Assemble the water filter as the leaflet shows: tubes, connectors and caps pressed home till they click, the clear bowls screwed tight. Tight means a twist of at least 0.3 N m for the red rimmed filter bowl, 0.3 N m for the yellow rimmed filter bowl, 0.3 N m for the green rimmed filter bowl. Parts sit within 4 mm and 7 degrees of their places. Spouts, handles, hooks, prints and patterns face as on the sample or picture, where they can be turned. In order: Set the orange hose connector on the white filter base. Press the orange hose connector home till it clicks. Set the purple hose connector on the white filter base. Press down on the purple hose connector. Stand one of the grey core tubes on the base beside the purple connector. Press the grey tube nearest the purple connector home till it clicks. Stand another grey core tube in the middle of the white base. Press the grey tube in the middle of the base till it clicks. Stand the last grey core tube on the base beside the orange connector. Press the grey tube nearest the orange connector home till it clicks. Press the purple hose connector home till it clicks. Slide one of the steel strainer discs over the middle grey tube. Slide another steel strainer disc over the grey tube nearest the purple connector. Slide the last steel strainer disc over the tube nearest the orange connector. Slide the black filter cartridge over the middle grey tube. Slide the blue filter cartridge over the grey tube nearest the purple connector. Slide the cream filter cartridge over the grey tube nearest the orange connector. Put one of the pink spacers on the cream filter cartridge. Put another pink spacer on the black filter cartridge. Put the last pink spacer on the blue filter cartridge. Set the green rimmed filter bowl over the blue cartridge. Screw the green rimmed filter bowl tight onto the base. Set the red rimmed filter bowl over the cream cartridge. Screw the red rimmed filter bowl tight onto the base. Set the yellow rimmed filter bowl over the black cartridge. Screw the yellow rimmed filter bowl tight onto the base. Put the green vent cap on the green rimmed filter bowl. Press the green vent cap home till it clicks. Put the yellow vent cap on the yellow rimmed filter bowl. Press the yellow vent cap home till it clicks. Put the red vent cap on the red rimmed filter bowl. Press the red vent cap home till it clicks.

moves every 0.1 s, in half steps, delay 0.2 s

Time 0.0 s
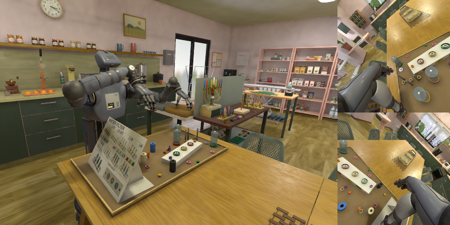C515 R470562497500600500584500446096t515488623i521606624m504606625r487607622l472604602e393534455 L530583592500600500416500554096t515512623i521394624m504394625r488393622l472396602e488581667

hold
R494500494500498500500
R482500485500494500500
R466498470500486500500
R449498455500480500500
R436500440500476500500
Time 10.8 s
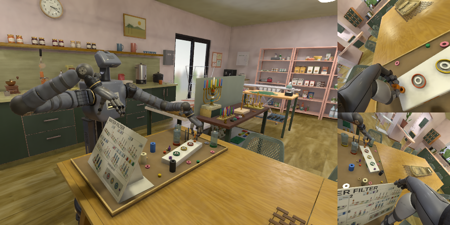C515 R431561462500600500600500496096t515488623i521606624m504606625r487607622l472604602e338551448 L553625554499600500416499554010t515467624i524443626m506442625r490457556l478458551e495593637

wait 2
L496504501497500499500
L497506503495500498500
L498508505495500498500
L498508505495500498500
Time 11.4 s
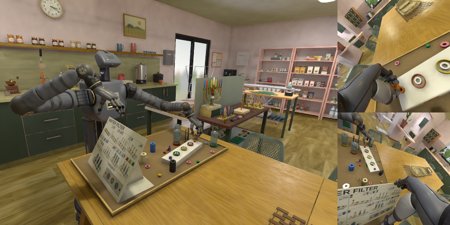C515 R431561462500600500600500496096t515488623i521606624m504606625r487607622l472604602e338551448 L552626554500600499416500554010t515467624i524443626m506442625r490457556l478458551e495593638

L499510503
L500510500
L499510498
L499510498
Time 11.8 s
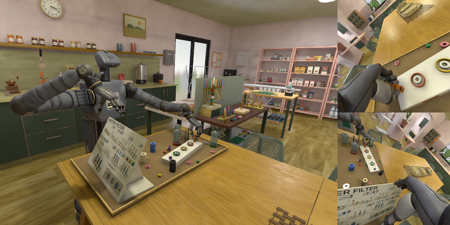C515 R431561462500600500600500496096t515488623i521606624m504606625r487607622l472604602e338551448 L552628555501600496416503554010t515467624i524443626m506442625r490457556l478458551e494594640

L500512500
L501514502
L500510500
Li498508497m500504498
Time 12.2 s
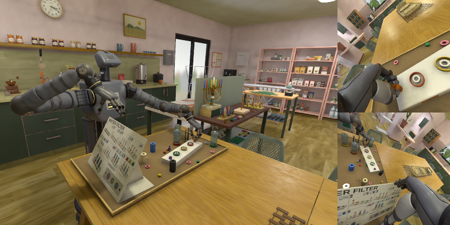C515 R431561462500600500600500496096t515488623i521606624m504606625r487607622l472604602e338551448 L552630555501600496416503554010t515467624i524443626m506442625r490457556l478458551e493595640

hold
hold
Lt501494499i499504499m500502500
Lt500499500i501500500m499500500
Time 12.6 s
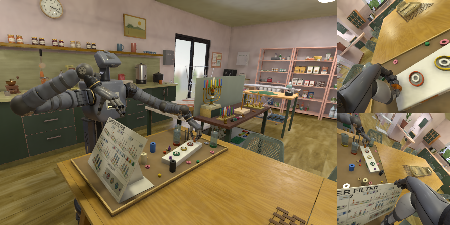C515 R431561462500600500600500496096t515488623i521606624m504606625r487607622l472604602e338551448 L552631555501600496416503554011t515468624i524443626m507442625r490457556l478458551e493596640

Lt500501500i500498500m500499500
Lt500503500i500497500m500497500
Lt500504500i500496500m500496500
Lt500507500i500491500m500491500r500501502l500501501
Lt500504500i499492500m500493500r500504504l501503503
Lr500501505l500501504
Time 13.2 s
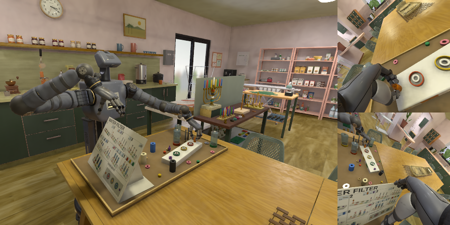C515 R431561462500600500600500496096t515488623i521606624m504606625r487607622l472604602e338551448 L552631555501600496416503554018t514471624i525439626m506438625r490457556l478458551e493596640

Lt501500500r500501503l501501503
Lr500500506l501500506
L500492500
L500478500r500501505
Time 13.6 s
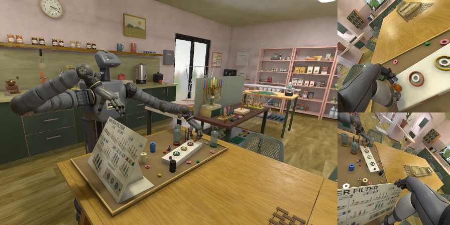C515 R431561462500600500600500496096t515488623i521606624m504606625r487607622l472604602e338551448 L552631555501600496416503554028t515475624i524432626m506432625r490459560l478460555e493596640

L502460499503500501500
L505444496504500501500
L514454491504500501500
L525484482505500502500
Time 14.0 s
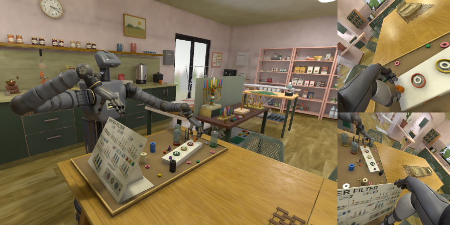C515 R431561462500600500600500496096t515488623i521606624m504606625r487607622l472604602e338551448 L553625555501600497416502554028t515475624i524432626m506432625r490460566l479461559e494594640

L525512482
L514524491
L500528500
L495528504
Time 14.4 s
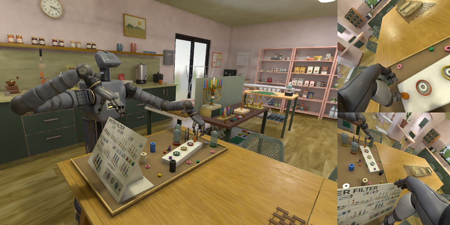C515 R431561461500600500600500496096t515488623i521606624m504606625r487607622l472604602e338551448 L557623552500600500416499554028t515475624i524432626m506432625r490460566l479461559e497591633

L496536506
L498544505
L499548504
L499548504t500505502
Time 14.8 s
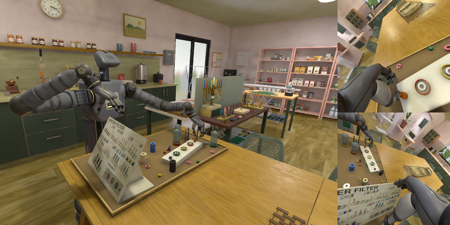C515 R430561462500600500600500496096t515488623i521606624m504606625r487607622l472604602e338551448 L556624552500600499416501554025t515471623i524432626m506432625r490460566l479461559e496593633

Lt500507503
Lt500509503
Lt500510504
L501540504t500511504e497506510
L501526504t500512503
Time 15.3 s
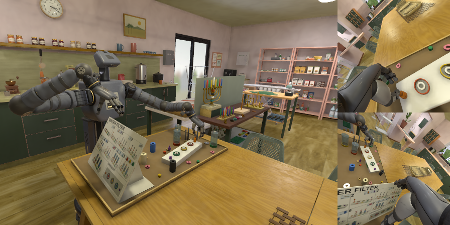C515 R430561462500600500600500496096t515488623i521606624m504606625r487607622l472604602e338551448 L556624552500600499416501554022t515469623i524432626m506432625r490460566l479461559e496593633

L501506504t501513503
L499478503t501513502
L492452501499504498500t501513501i500499500m500499500
L483436495499512496500t500499499
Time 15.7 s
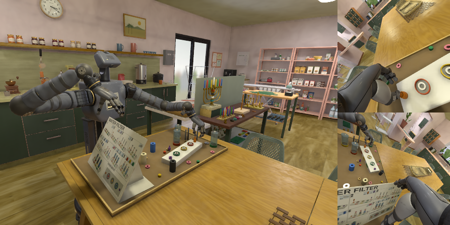C515 R430561462500600500600500496096t515488623i521606624m504606625r487607622l472604602e338551448 L556624552500600500416500554024t514471624i524432626m506432625r490460566l479461559e497592634

L468452488499520498500t500494498
L458478483500528500500t500493499
L451498482501534502500
L448504481501536502500
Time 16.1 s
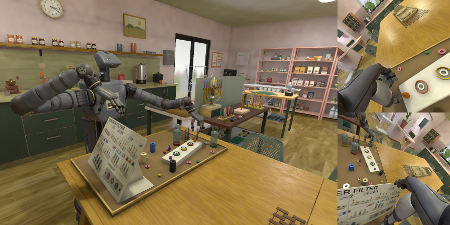C515 R431561462500600500600500496096t515488623i521606624m504606625r487607622l472604602e339551448 L553614551501600500421500561034t515480625i524431626m506431625r490460566l479461559e498589635

L446504479500536500500
L445504478500536500500
L445504478498536501500
L446502479498536501500
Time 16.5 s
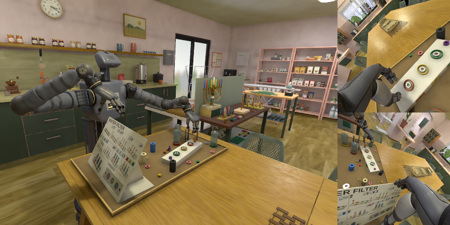C515 R431561462500600500600500496096t515488623i521606624m504606625r487607622l472604602e339551448 L542614547500600500439500579030t515476625i524431626m506431625r490460566l479461559e497589636

L446504481500536500500
L446504479501536502500
L445504478501536502500
L446504479500536500500
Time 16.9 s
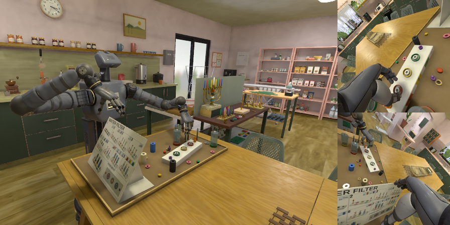C515 R431561462500600500600500496096t515488623i521606624m504606625r487607622l472604602e339551448 L530615542501600500462500592030t515476625i524431626m506431625r490460566l479461559e497591636

L446504479500536500500
L446504479500536500500
L448506479500536500500e501500485
L451512482501534502500
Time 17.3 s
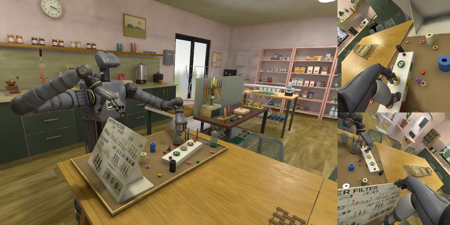C515 R431561462500600500600500496096t515488623i521606624m504606625r487607622l472604602e339551448 L519615538500600500488500599030t515476625i524431626m506431625r490460566l479461559e496592634

L460522485501528502500
L471536489499520503500
L483542494498512501500
L490540497
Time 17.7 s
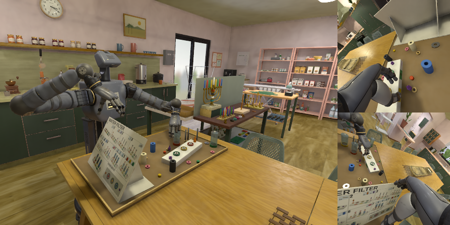C515 R431561462500600500600500496096t515488623i521606624m504606625r487607622l472604602e338551448 L508618533500600501512499599030t515476625i524431626m506431625r490460566l479461559e496593630

L496532499500502500500
L499520498
L500510500
hold
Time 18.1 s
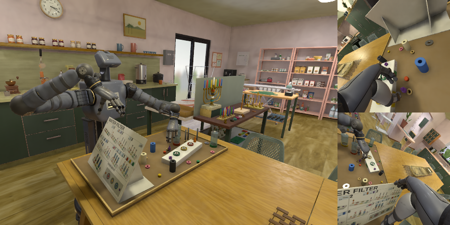C515 R431561462500600500600500496096t515488623i521606624m504606625r487607622l472604602e338551448 L506626533500600500518500598030t515476625i524431626m506431625r490460566l479461559e494597630

hold
hold
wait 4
L502512499
L501526497
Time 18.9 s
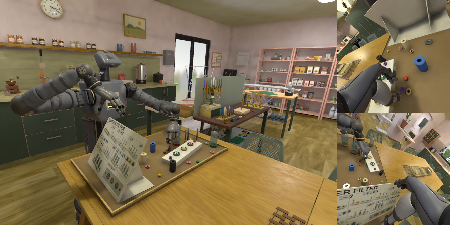C515 R431561462500600500600500496096t515488623i521606624m504606625r487607622l472604602e338551448 L506627532500600500518500598030t515476625i524431626m506431625r490460566l479461559e494597630

L499542498
L500548500500498500500
L500542500
L500528500t500495500i500506500m500504500
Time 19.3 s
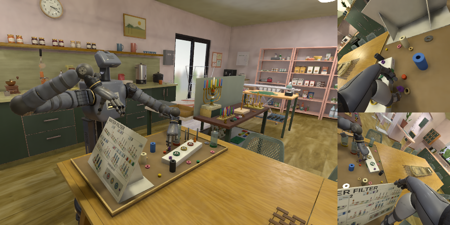C515 R431561462500600500600500496096t515488623i521606624m504606625r487607622l472604602e338551448 L506634532500600500518500598030t515476625i524431626m506431625r490460566l479461559e493599630

L500516500t500494500m500505500
L500508500t500494500i500506500m500505500
Lt500494500i500507500m500505500
Lt500494500i500506500m500505500
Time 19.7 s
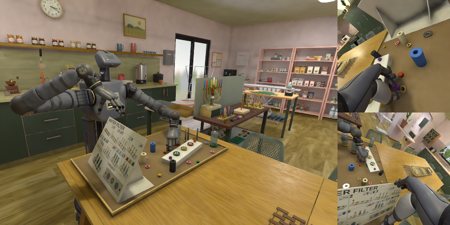C515 R431561462500600500600500496096t515488623i521606624m504606625r487607622l472604602e338551448 L506639532500600500517500599023t515472625i524435626m506434625r490460566l479461559e491602631

Lt499494500i500507500m500505500
Lt500499499i500502499m500505500
Lm500503500
Lt501492498i499505499m500502499r500500499
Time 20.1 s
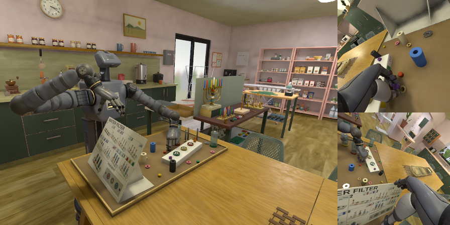C515 R431561462500600500600500496096t515488623i521606624m504606625r487607622l472604602e338551448 L506639532500600500517500599012t515468625i524441627m506440626r490460566l479461559e491602631

L500498500t501486497i499506499m500502498r500500497l500500498
L500486500t501487497
L500472500i499507498m500504498r500500497l500500497
L501454497t501490497i498507497r500500497
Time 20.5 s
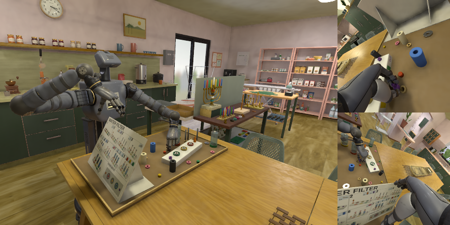C515 R431561462500600500600500496096t515488623i521606624m504606625r487607622l472604602e338551448 L506639532500600500517500599011t515466625i524441627m506440626r491460564l479460558e491602631

L501442491500502500500l501499498
L499440468500504500500m499505498r500500497l501499498
L499450445500506500500t502489497r500500497l500499498
L500466419500508500500i499507498l500500498
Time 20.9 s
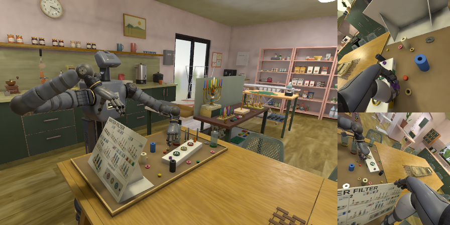C515 R431561462500600500600500496096t515488623i521606624m504606625r487607622l472604602e338551448 L506629531500600500518500598010t514466625i524442626m507441625r491460561l479460556e493599629

L502480401500508500500t502488497r499499497l500500498
L500488396500510500500t502487496i499508498l500499498
L501488397499510498500t502486496m500505498
L501492408499508498500i498509497r500499499l500499498
